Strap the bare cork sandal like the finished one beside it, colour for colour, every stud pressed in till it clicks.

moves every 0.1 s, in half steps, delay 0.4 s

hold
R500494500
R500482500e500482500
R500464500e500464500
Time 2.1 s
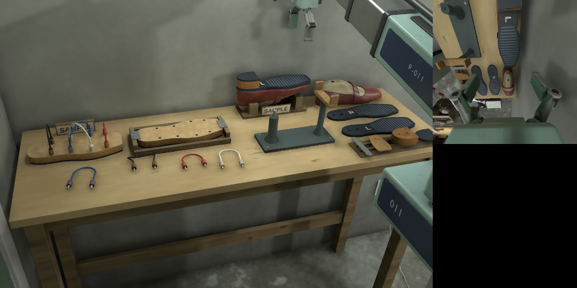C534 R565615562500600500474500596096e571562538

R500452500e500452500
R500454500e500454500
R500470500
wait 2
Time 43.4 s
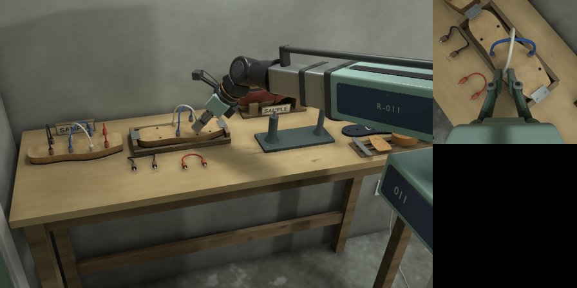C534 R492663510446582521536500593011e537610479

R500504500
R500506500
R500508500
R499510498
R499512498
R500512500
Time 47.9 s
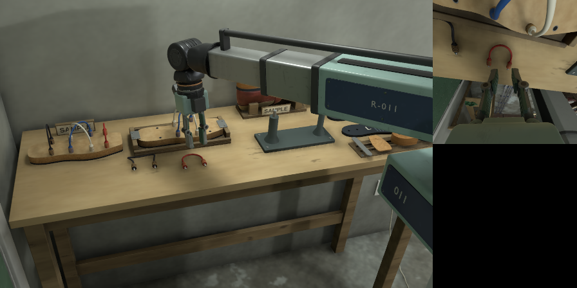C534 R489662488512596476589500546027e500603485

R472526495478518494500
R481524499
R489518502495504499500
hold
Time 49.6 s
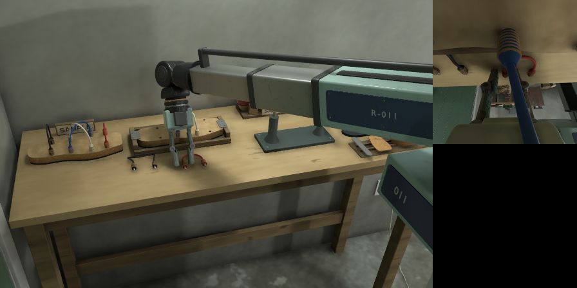C534 R482674485513586450597500526027e492620496

R500504500500500500490
R500504500500500500491
R500504500500500500491
R500504500500500500494
R500504500500500500494
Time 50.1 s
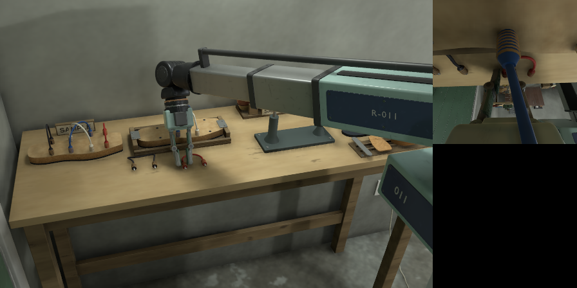C534 R482674485513586450597500526017e492620496

R500504500500500500494
hold
hold
R500482500
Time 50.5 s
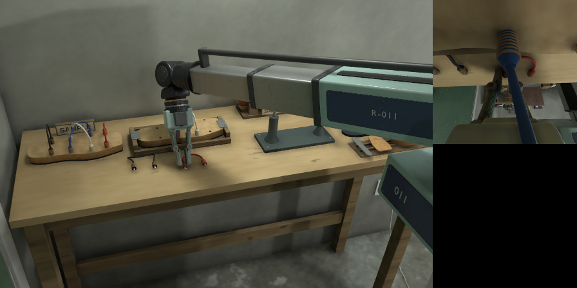C534 R482674485513586450597500526011e492620497

R503460501503498501500
R505434501511490503500
R511420503520478507500
R515420505529470511500
R517426506533464513500
R521436509534464515500
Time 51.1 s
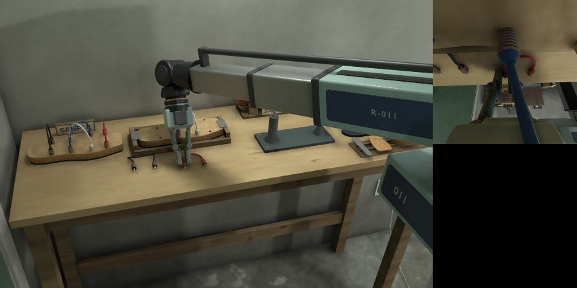C534 R482671485513586451596500526011e492615496

R522444510532462516500
R522450515532462519500
R522456515532462519500
R523460516531462521500
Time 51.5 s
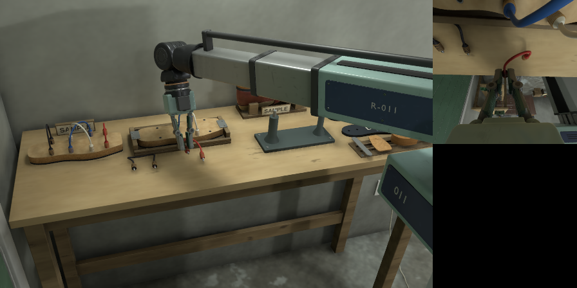C534 R484659486515593466591501541011e495601487

R523464516530464524500
R524468518528464525500
R525470520527464526500
R526476522527462526500
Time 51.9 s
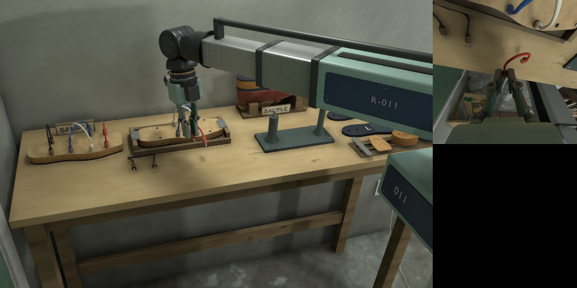C534 R488651488510598485581500558011e501592479

R526478524526462529500
R527482526523462531500
R525484527521462532500
R526486529519464533500
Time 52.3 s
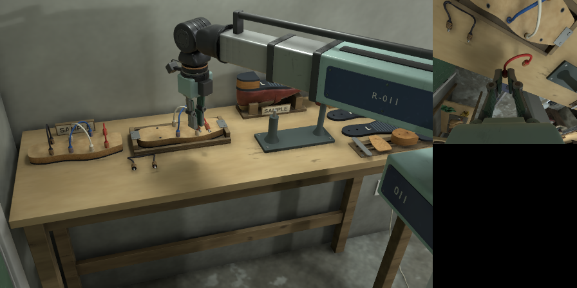C534 R491646491498600501568500573011e512588473

R524488530519464533500
R525492532517464534500
R524496533516462535500
R525498534514462536500
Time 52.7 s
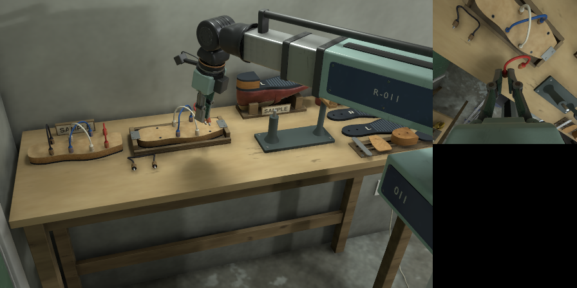C534 R495644495481598511551501586011e526587471

R523500535512462537500
R521502536509464536500
R519504537508464537500
R519510540505464536500
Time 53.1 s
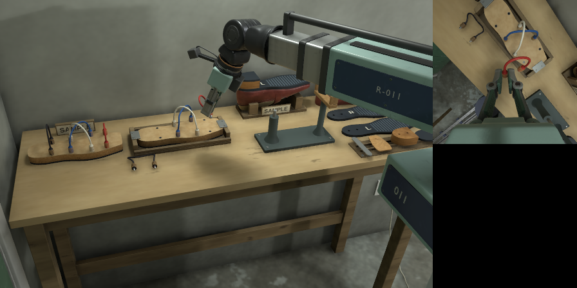C534 R499642500461591513533500594011e539589473

R517512541503462537500
R515516542501462538500
R512518541501462538500
R508522542499462538500
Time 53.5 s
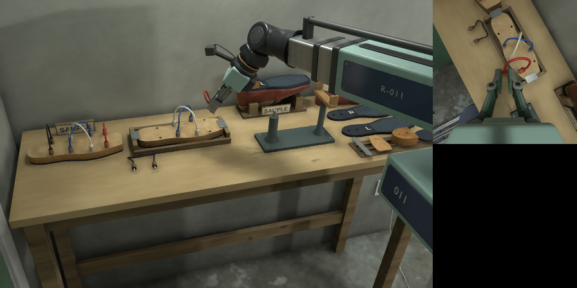C534 R502643505442581508514500599011e550595481

R504526542496464537500
R496536541496468533500
R490542538494474526500
R483544526496482516500
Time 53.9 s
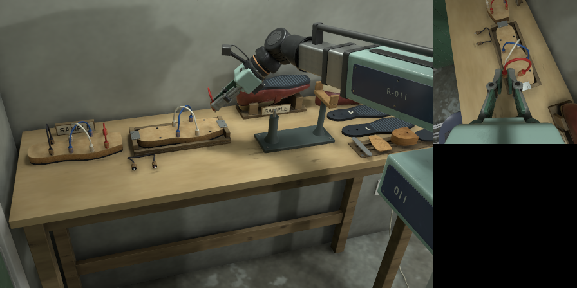C534 R505645511426567495494500600011e558604494

R479538515498490508500
R482528506
R488518500
R496510500
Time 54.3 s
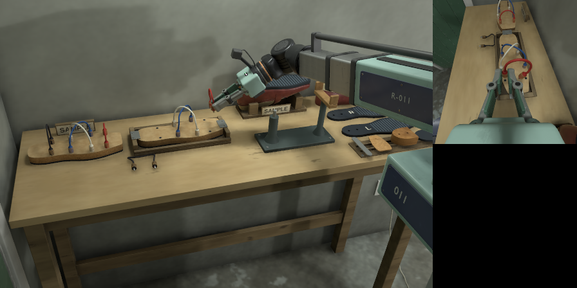C534 R504651518418554480477500597011e560615508

hold
hold
hold
hold
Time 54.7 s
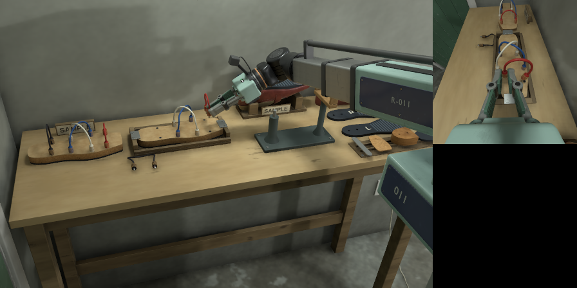C534 R501655519417552477474500597011e558619509

R500516500
R502532499
R500540500
R502538499
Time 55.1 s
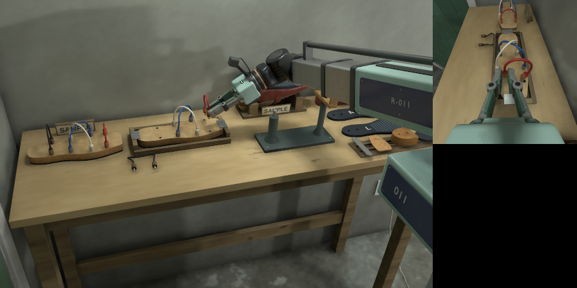C534 R501656519417552478474500597011e558619509

R501528497
R503518494
R505512488
R506508483
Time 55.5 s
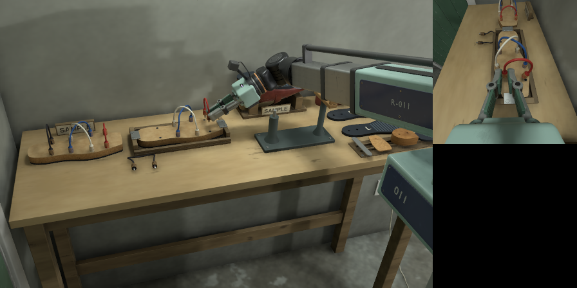C534 R501660519417552478474500597011e558624510

R504506484
R504504486
R502504492
R501508495
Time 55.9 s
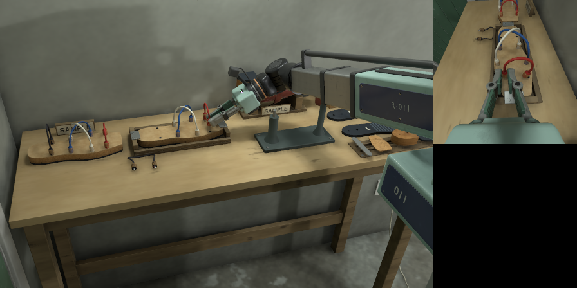C534 R502663518417552478474500597011e558626508

R501510497
R500512500
R498514501
R498518501
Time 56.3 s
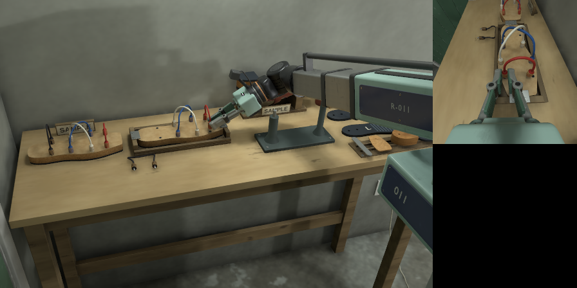C534 R502664516417552478474500597011e559626506

R497520499
R497522499
hold
hold
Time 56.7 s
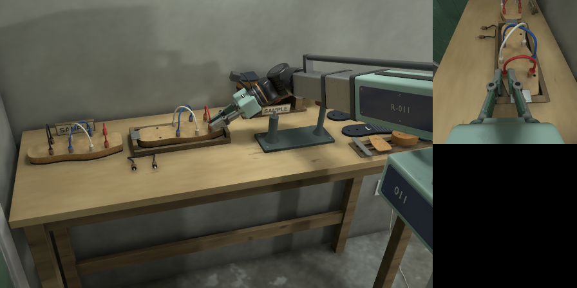C534 R502665515417551478474500597011e559628507

hold
R497506499
R500502500501500497512
R500500500
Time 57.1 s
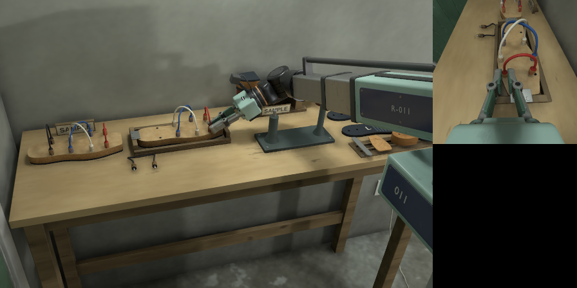C534 R502666515417551478474500597011e559629507

hold
hold
R503498501501500497500
R514488508502500492500
R525478515504500484500
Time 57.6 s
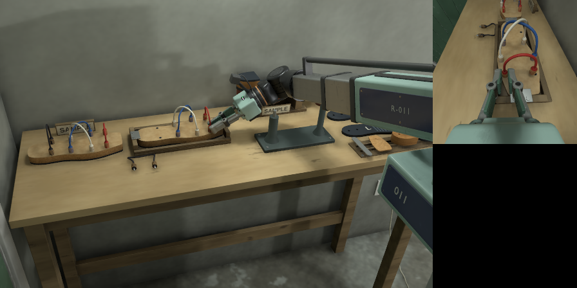C534 R502667515417551478474500597023e559629506

R528472525509500472500
R524470530513500462505
R516474535514500457500
R506476538515502454506
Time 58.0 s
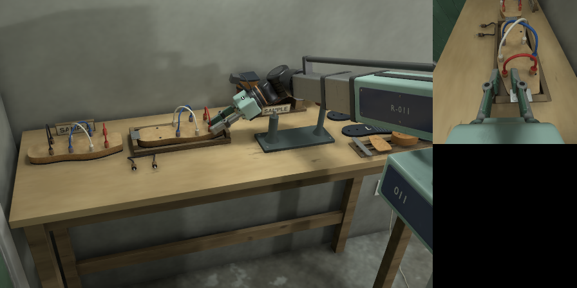C534 R503666516418553478474500597023e559626507

R499482542516502452500
R490486543515502454500
R485494541511500463500
R482500536509500476500
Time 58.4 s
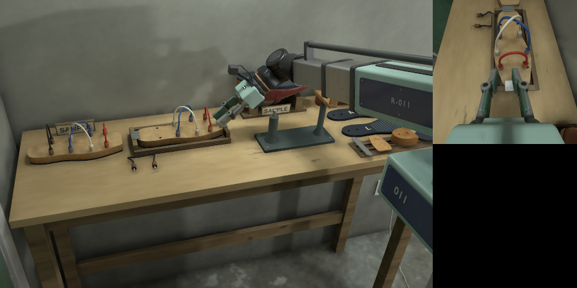C534 R507661521430569482474499597029e555614509

R485504525
R487504514
hold
R496502500
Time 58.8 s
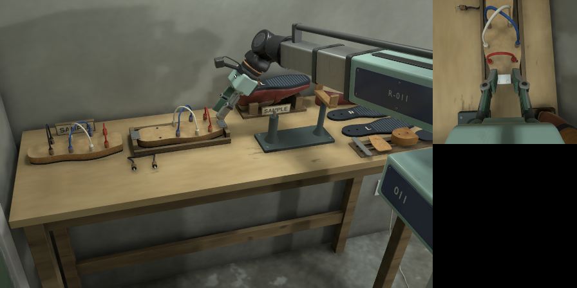C534 R506659527448584488474498597029e545606513

hold
hold
hold
R487506498504500500500
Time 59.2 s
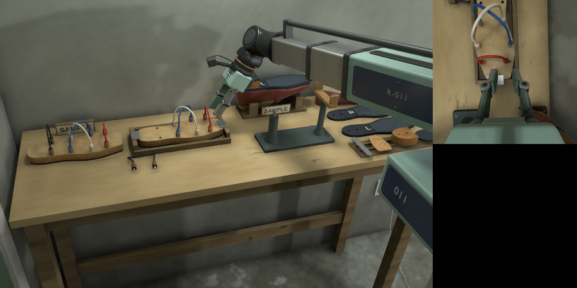C534 R504660529451586489474497597029e543606514

R477510497508500502497
R466516494510500501500
R465518495510500501500
R469516495
R475514496
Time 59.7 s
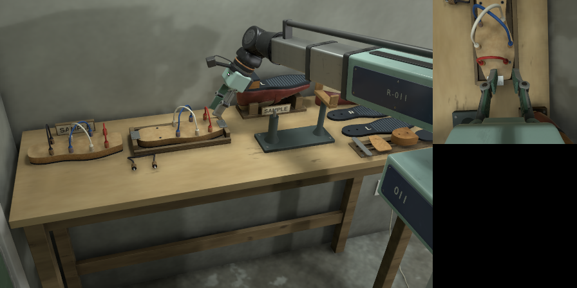C534 R503660529451587490474496597029e542607513

hold
hold
hold
R500500500500500500473
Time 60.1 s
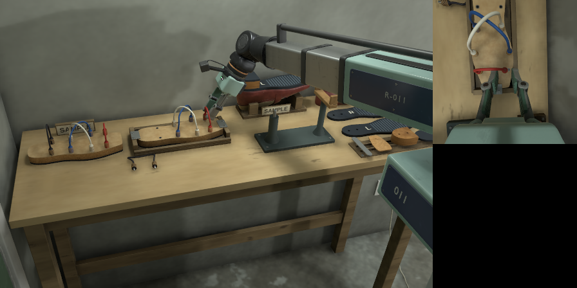C534 R498663528450587494474492596026e538609510

hold
hold
hold
hold
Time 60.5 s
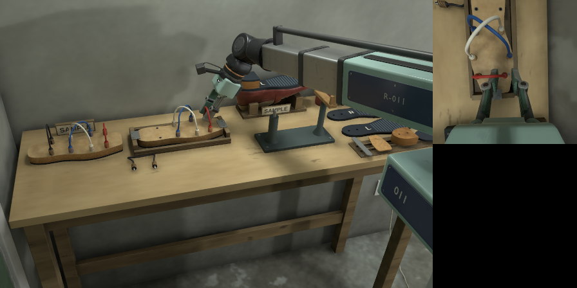C534 R496664528450587494474491596027e537609510

hold
hold
hold
R500492504496500500500
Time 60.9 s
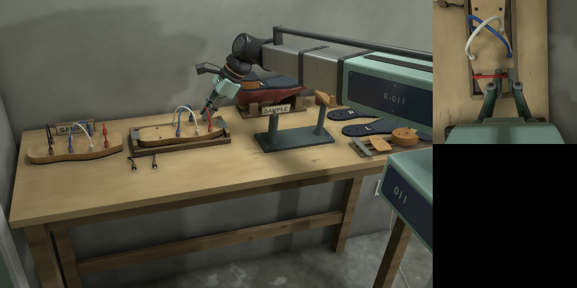C534 R497664528450587494474491596011e537609510

R501484509493498500500
R499486514487498498500
R497494515486498496500
R495502512488498495500
R494504506
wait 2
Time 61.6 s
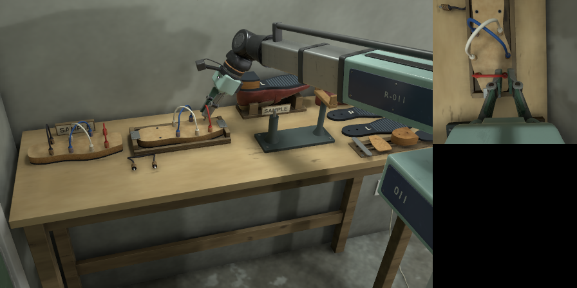C534 R496662530451587490473496596011e536608514

R498500501
hold
hold
hold
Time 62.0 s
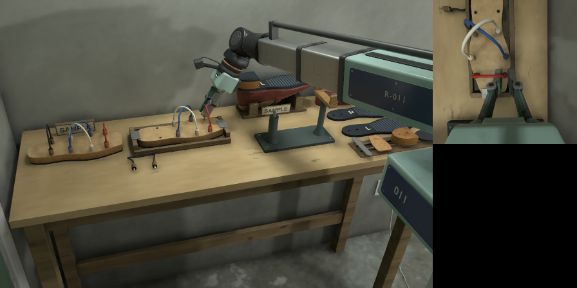C534 R496662531452587487473500596011e535608517

R500506500
R500510500
R500514500
R498514501
R500514500
R500514500
hold
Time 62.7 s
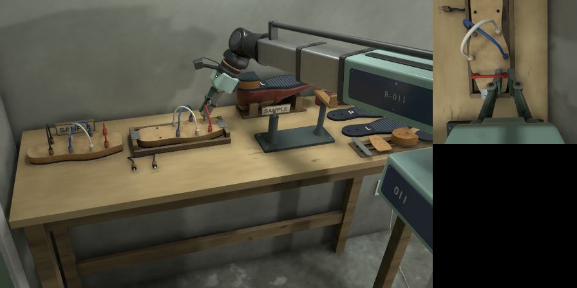C534 R496663531452587487473500596011e535609517

hold
hold
R498510501
R498512501
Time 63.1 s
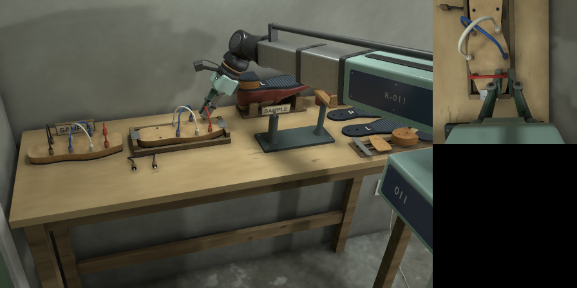C534 R496665531452587487473500596011e535611517

R497518499
R496522500
R496524500
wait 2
R498508501
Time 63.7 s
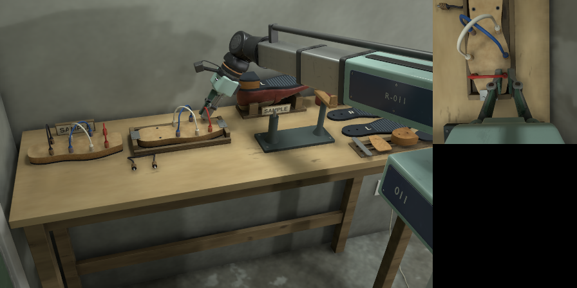C534 R496665531452587487473500596011e535611517

R498502501500500500512
R498500501
hold
hold
R502496499
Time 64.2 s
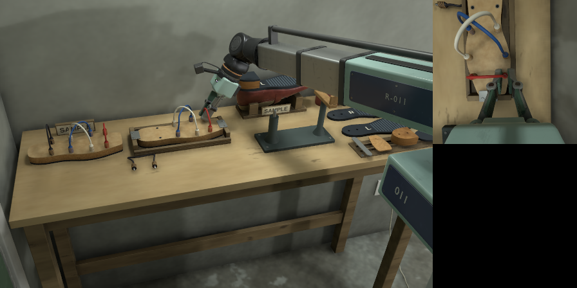C534 R496666531452587487473500596011e535612517

R517484502
R535466501499502498500
R546442492501506497500
R544424477500510493500
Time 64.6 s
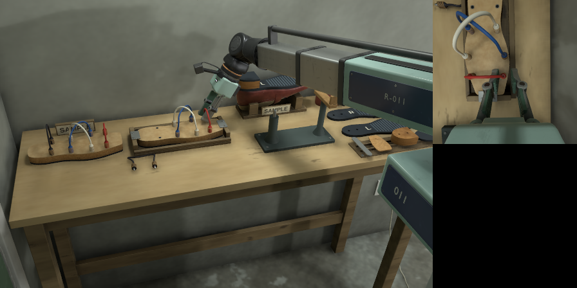C534 R495666531452587487473500596023e535612517

R530424464504522486500
R513432455504530479500
R495446452504538475500
R484456449502542471500
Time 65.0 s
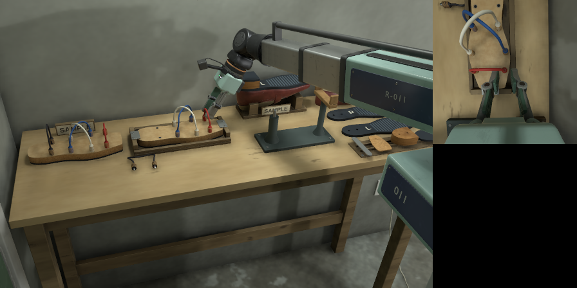C534 R500661530452587487474500597023e540605515

R478464450501544469500
R474472451499544470500
R469478451499544470500
R466482453496544470503
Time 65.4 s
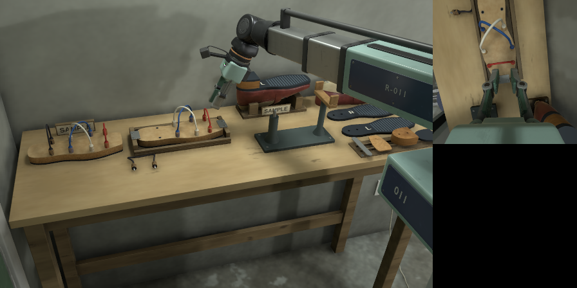C534 R502650524461592496490500599023e537594503

R464486454495546471500
R462490455493546472500
R461492456491546473500
R461496456488544472500
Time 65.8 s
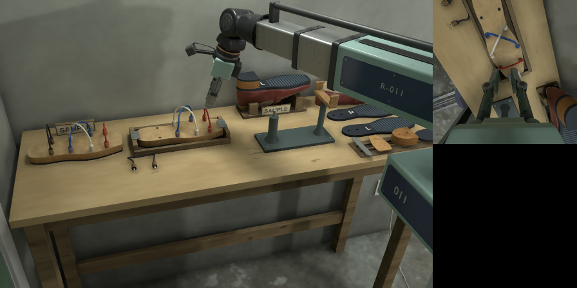C534 R498646516476597503513500599023e526588493

R459500457487544473500
R458504460485544474500
R458508460483544475500
R457512462483544475500
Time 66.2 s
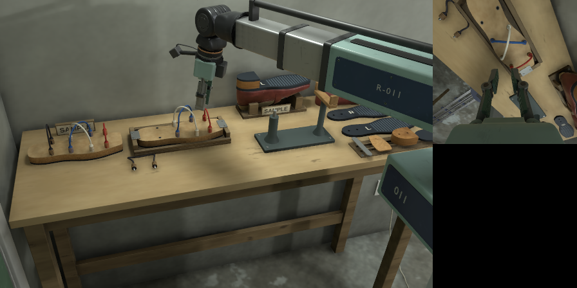C534 R493644509492600503537500593026e512586488

R456514463481544476500
R456518463480544477503
R456520463479544480500
R457524465477544481500
